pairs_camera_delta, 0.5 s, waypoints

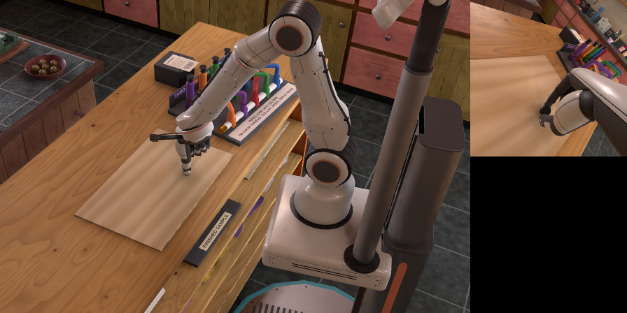R -153 28 1791, -3 78 63, -12 -63 77, 6, tips 21 46 176, 22 86 178, 9 62 102, -14 57 91, -30 56 82. Base. Camera 1234, 5 -75 -65

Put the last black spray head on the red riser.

position x=+11 y=-79 z=-32 rotation rx=+0.2 ry=-0.5 rz=+0.0 grip=-6 thumb thumb_x=+1 thumb_y=+11 thumb_z=-3 index index_x=+2 index_y=-11 index_z=-3 middle middle_x=+0 middle_y=+0 middle_z=-8 ring ring_x=+0 ring_y=+1 ring_z=-8 little little_x=+0 little_y=+2 little_z=-6 | base forward=+0 left=+0 turn_left=+0.0
